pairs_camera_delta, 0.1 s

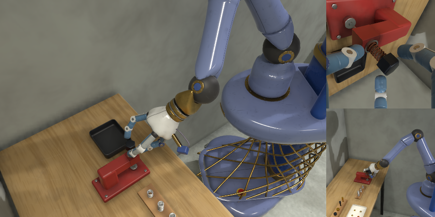R -77 101 779, -69 59 41, -68 -37 -63, 50, tips 0 -33 147, 29 17 147, -29 17 147. Camera 771, 0 -68 -74

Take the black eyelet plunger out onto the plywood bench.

position x=+0 y=+0 z=+0 rotation rx=-0.1 ry=+0.0 rz=+0.0 grip=-2 index index_x=-4 index_y=-2 index_z=+1 middle middle_x=+4 middle_y=-2 middle_z=+1
